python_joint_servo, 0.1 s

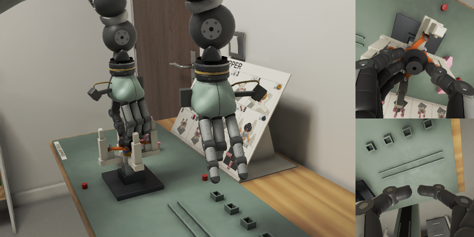R joints 122 48 -125 110 -73 16 -107, 501 -288 182, 0 0 -100, -26 -97 0, 8, tips 0 -13 129, 23 103 129, 0 12 131, -23 101 130. L joints 109 11 -109 111 -70 12 117, 430 1 148, 0 0 -100, -30 96 0, 33, tips 0 26 145, 23 -24 147, 0 -25 147, -23 -24 147. Torso joints 780. Base. Camera 172 -856 479, 40 86 -32, 90 -43 -4
right.servo_j([2.126, 0.835, -2.184, 1.925, -1.275, 0.277, -1.863])
right.gripper.move(0.008)
right.move_thumb(0.000, -0.013, 0.129)
right.move_index(0.023, 0.103, 0.129)
right.move_middle(0.000, 0.012, 0.131)
right.move_ring(-0.023, 0.101, 0.130)
left.servo_j([1.901, 0.188, -1.897, 1.936, -1.214, 0.209, 2.033])
left.gripper.move(0.033)
left.move_thumb(0.000, 0.026, 0.145)
left.move_index(0.023, -0.024, 0.147)
left.move_middle(0.000, -0.025, 0.147)
left.move_ring(-0.023, -0.024, 0.147)
torso.move(0.780)
base.move(0.000, 0.000, 0.000)

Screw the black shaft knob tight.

right.servo_j([2.128, 0.834, -2.183, 1.925, -1.276, 0.279, -1.863])
right.move_ring(-0.023, 0.103, 0.130)
left.servo_j([1.880, 0.195, -1.874, 1.930, -1.241, 0.201, 2.512])
torso.move(0.779)
